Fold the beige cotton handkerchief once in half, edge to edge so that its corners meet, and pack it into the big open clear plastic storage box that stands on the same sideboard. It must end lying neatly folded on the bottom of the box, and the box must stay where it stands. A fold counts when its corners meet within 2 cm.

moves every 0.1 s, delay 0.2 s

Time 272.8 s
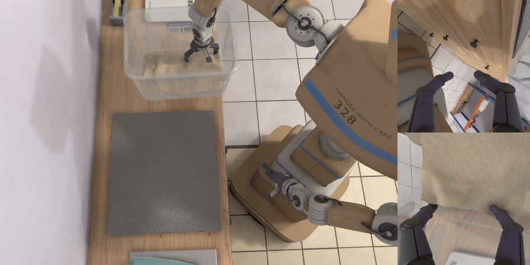C572 R502822438498599510404501471104t500439646i500560646e518698436 L561834322459570558443430544040t500528646i500472647e633753265

hold
hold
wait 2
R501500500500500500500
hold
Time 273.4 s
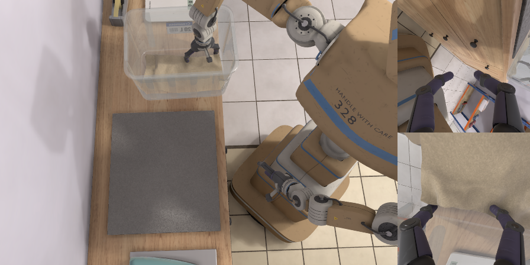C572 R502823438497599510404500471104t500439646i500560646e518698436 L561834322459570558443431544040t500528646i500472647e633753265

hold
Ri500499501
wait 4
R501501500500500500500
hold
R501500500
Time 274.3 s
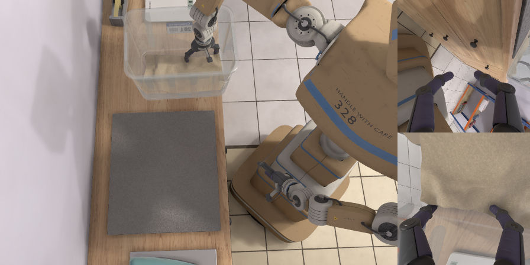C572 R502823438496599509404499471105t500439646i500560647e518698436 L561834322459570558443430544040t500528646i500472647e633753265

hold
hold
Rt500501501
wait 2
R502500500t500499500i500501501
R502500499500501500500t500498500
R503500499t500496499i500503500
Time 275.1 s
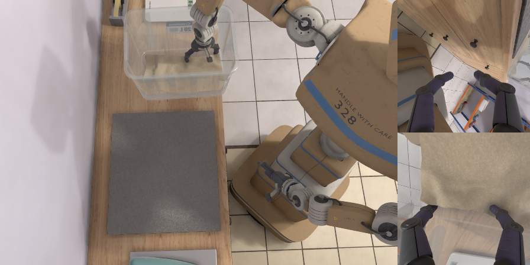C572 R502823438496599510404499471106t500439646i500561647e518698436 L561834322459570558443431544040t500528646i500472647e633753265

R503500499500502500500t500496500i500503500
R504500499t500495500i500505500
R504500499500502500500t500496500i500504500
R504500499500502500500t500496500i500504500
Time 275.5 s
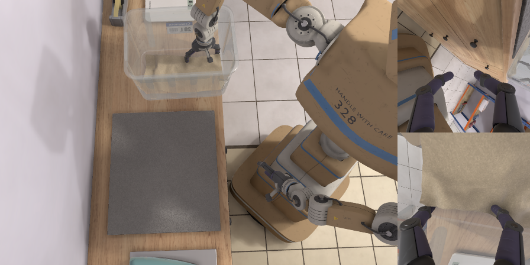C572 R503823438496599510403499474117t500433646i500566647e518698436 L561834322459570558443431544040t500528646i500472647e633753265

R503500499500502500500i500503500
R503500499t500497500i500504500
R503500499500502500500
R503500499
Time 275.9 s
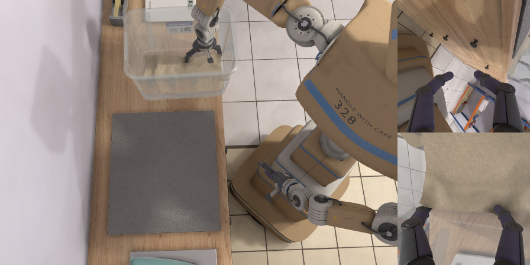C572 R504823437497599510403499476126t500429646i500571647e518698436 L561834322459570558443431544040t500528646i500472647e633753265

Rt500502500i500499500
Rt500506502i500491503
Rt500512502i500483504
Rt500515503i500477505
hold
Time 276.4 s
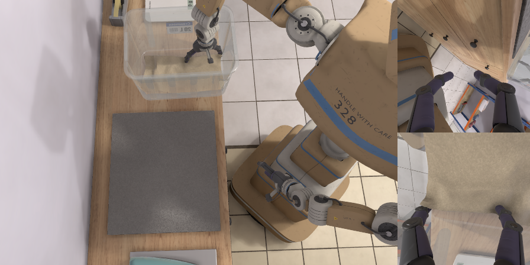C572 R504823437497599510403499477123t500431646i500570647e518698436 L561834322459570558443430544040t500528646i500472647e633753265

Rt500507501i500488502
Rt500502500i500495500
Rt500500499i500499500
R501497500500500500500t500504500i500493500
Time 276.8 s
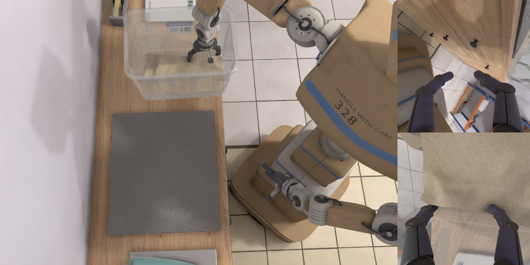C572 R504822437496599510403499478101t500441648i500559649e519698437 L561834322459570558443430544040t500528646i500472647e633753265

R502491500t500514500i500478500
R502484500t500516500i500476499
R500473500t500509499i500488499e512484510 Le499499500
R498467499t500485498i500520497
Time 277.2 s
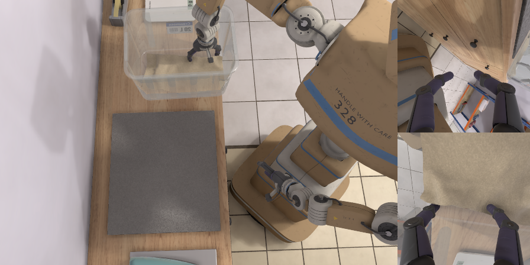C572 R504820437496599510403499478079t500450648i500545649e521695439 L561834323459570558443431544040t500528646i500472647e633753265

R495467499t500481499i500525498
R494476500t500486499
hold
R501497500
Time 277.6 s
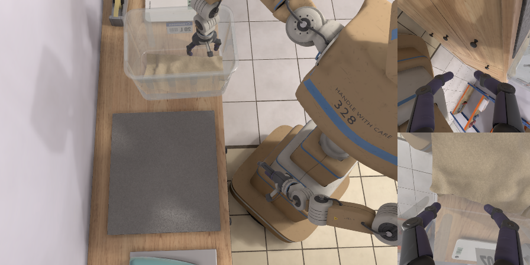C572 R502807437496599510403498478105t500438646i500560647e527688443 L561834322459570558443430544040t500528646i500472647e633753265

hold
hold
L500498495499501501500
L497497489498502503500
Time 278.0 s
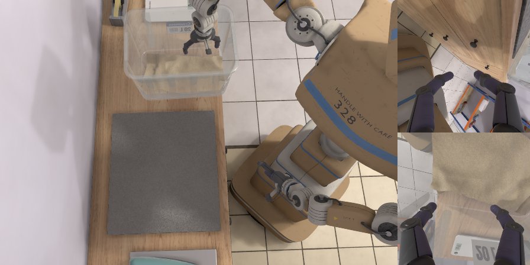C572 R501807437496599510403499478108t500438646i500562647e527688443 L561834322459570558443431544040t500528646i500472647e633753265

L493496480498504506500
L490494473497505507500
L487493467496506509500
L487493465495507509500
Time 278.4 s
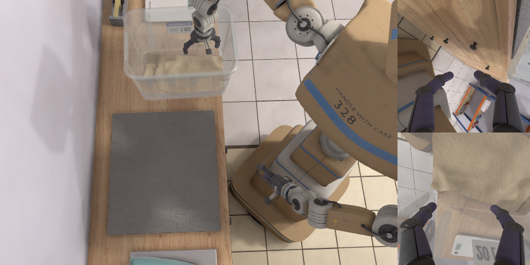C572 R502807437496599510403499478108t500438646i500562647e527688443 L558833316458570558449429549040t500528646i500472647e632751261

L487494466495507509500
L488494470496506508500
L492495478497504506500
L496496486497503504500
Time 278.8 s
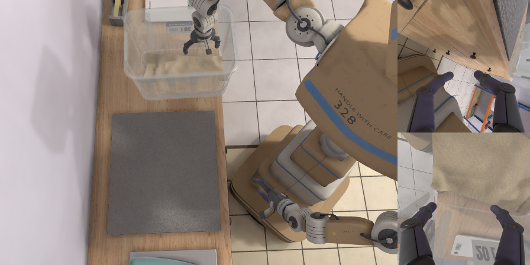C572 R502807437496599510403499478108t500438646i500562647e527688443 L552830300454568558466427559040t500528646i500472647e627746259

L498497492
L500498498500500501500
hold
hold
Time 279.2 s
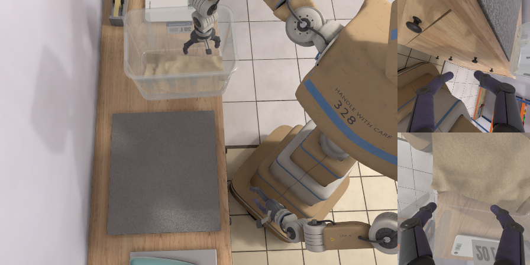C572 R502807437496599510403499478108t500438646i500562647e527688443 L550830296453567557470427561040t500528646i500472647e626744259

L502499500
hold
R500497499500499500500t500504501i500496501
R499496497499497500500t500510501i500487502
R497493495497493500500t500505500i500495500
R494491492496489499500t500501499
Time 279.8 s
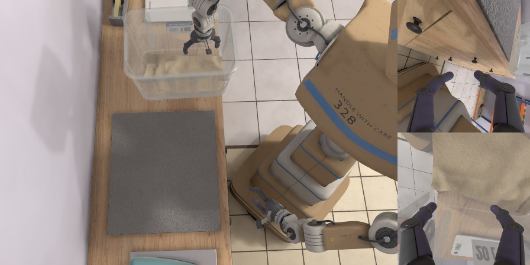C572 R501806437496599510403499476104t500440647i500560647e527687443 L550830296453567557470427561040t500528646i500472647e626744259

R493489490496486499500t500505500i500491500
R492489489495484498500t500500499i500498499
R492489490495483498500t500502499i500497499
R492490490495483498500t500502499i500499499
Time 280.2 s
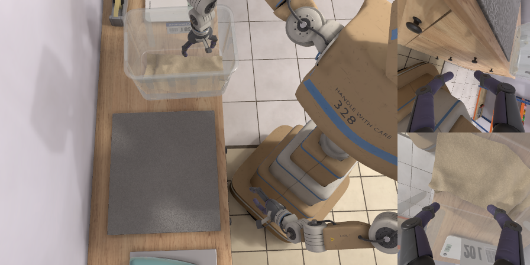C572 R498803433497600503408498460088t500447647i500551647e528686444 L550830296453567557470427561040t500528646i500472647e626744259

R494491491495484497500t500504500i500495500
R495492492495484496500t500504500
R496492493496483496500t500509500i500495500
R497493493497483496500t500503500i500495500
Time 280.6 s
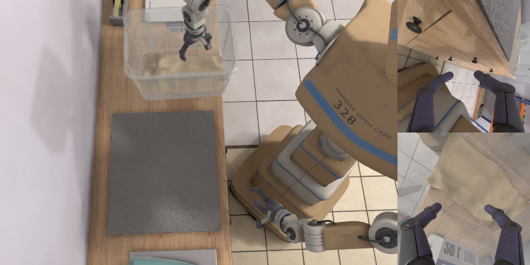C572 R495799429501600495421498439082t500449646i500548647e527685443 L550830296453567557470427561040t500528646i500472647e626744259

R499495495498483496500t500509500i500495500
R501497496498483496500i500495500
R502498498499483495500t500508500i500495500
R503499499500483495500i500495500
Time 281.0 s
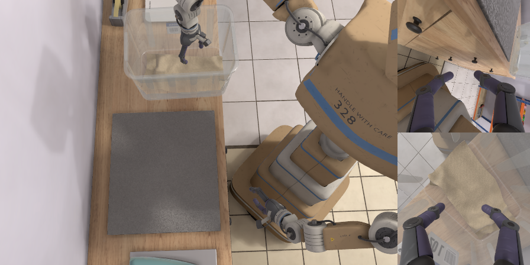C572 R493797426510599492442499419066t500459646i500542647e524687441 L550830296453567557470427561040t500528646i500472647e626744259

R504500500500483494500t500504500i500495500
R505501501501484494500t500503500i500494500
R505501502501484494500t500512498i500483497
R506501503501484493500t500504500i500494499
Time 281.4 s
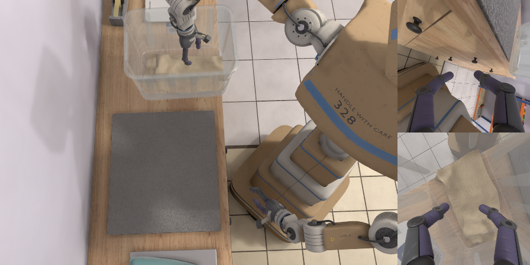C572 R494798426519598495461503408056t500464646i500537647e519690437 L550830296453567557470427561040t500528646i500472647e626744259

R507502503502484493500t500509499i500487498
R508503504502483493500t500496501i500505501
R508504504502483493500t500497501i500504502
R509505505502484493500
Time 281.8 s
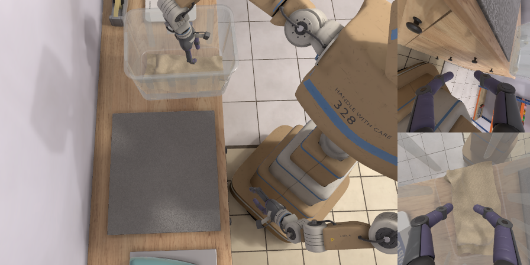C572 R497799428530595504488508401035t500473645i500524645e515695433 L550830296453567557470427561040t500528646i500472647e626744259

R510506505502484493500t500501500i500500501
R511508506502484493500t500502500i500499500
R514512507502485494500t500505500i500496500
R518518509502486494500t500503500i500494499
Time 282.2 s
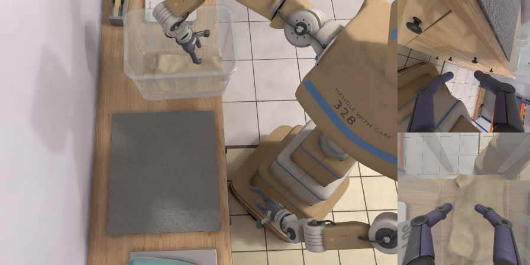C572 R500802430537592513511510401043t500470646i500529647e512701429 L550830296453567557470427561040t500528646i500472647e626744259

R519525509502490496500t500511497i500482495
R515531507501495499500t500504499i500494498
R512530505t500499501i500504501
R508521502
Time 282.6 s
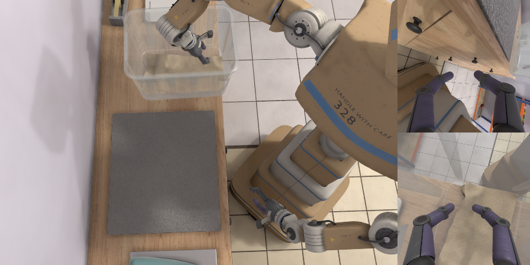C572 R507812433541589522528511405023t500478644i500518644e511708426 L550830296453567557470427561040t500528646i500472647e626744258

R505511501
R502503500
hold
R501499500
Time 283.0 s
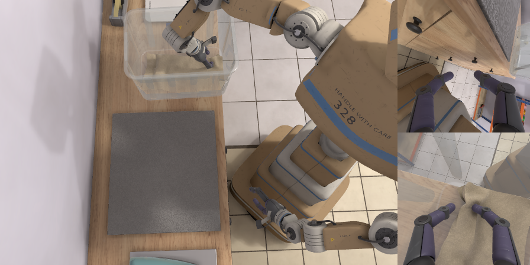C572 R509820435540589523529511405033t500475646i500524646e510712424 L550830296453567557470427561040t500528646i500472647e626744259

hold
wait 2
R502498499499500500500t500503499i500497499
R503498499499500499500t500509497i500488496
R504498499499500499500t500504500i500496500
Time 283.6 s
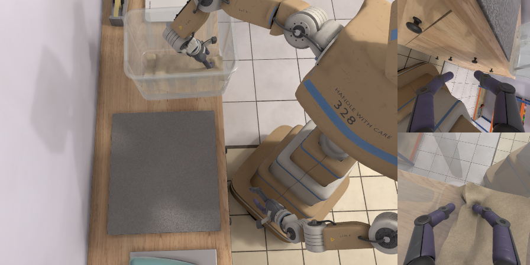C572 R509821435540589522529511405033t500475646i500525646e510712424 L550830296453567557470427561040t500528646i500472647e626744259

Rt500502501i500498501
R503498500498501500500t500501501i500500502
R503499500t500508498i500489497
R503499500499500500500t500520491i500471486
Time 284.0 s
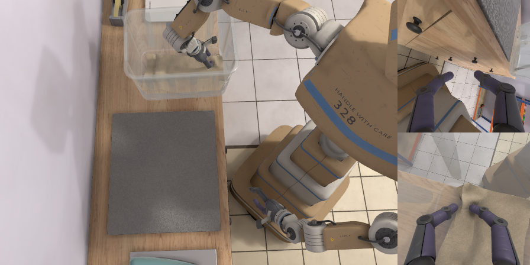C572 R510820434541589521529509405022t500480646i500519646e511712424 L550830296453567557470427561040t500528646i500472647e626744259

R504498500499500499500t500529484i500459474
R503498500t500521488i500470481
Rt500517492i500476487
Rt500514494i500479490
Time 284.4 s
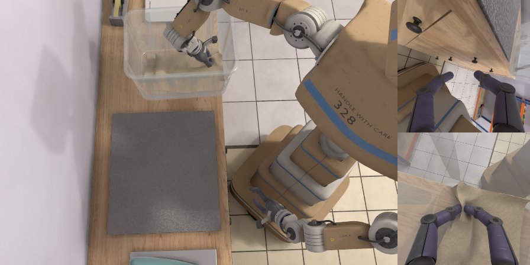C572 R511821434542589519528507404000t500491642i500506641e511712424 L550830296453567557470427561040t500528646i500472647e626744259

Rt500517492i500476487
Rt500518491i500475485
Rt500522488i500471481
Rt500524486i500467477
Rt500525485i500466476
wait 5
R501499501
R500499502
R500500502
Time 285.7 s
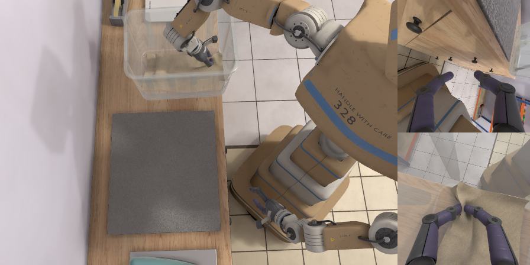C572 R511821434542589519528507404000t500491643i500507643e511712424 L550830296453567557470427561040t500528646i500472647e626744259

R500500501
R500499501
hold
hold
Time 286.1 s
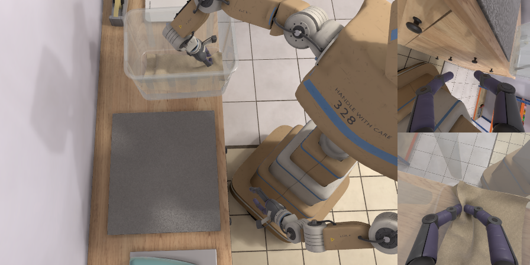C572 R510821435542589519528507404000t500491643i500507643e511713424 L550830296453567557470427561040t500528646i500472647e626744259

hold
Rt500523487i500468479
R502499501t500511495i500483492
R501499502t500497501i500503501
R501498503t500489503i500513504
R501498503t500487503i500516504
R501498503i500512503
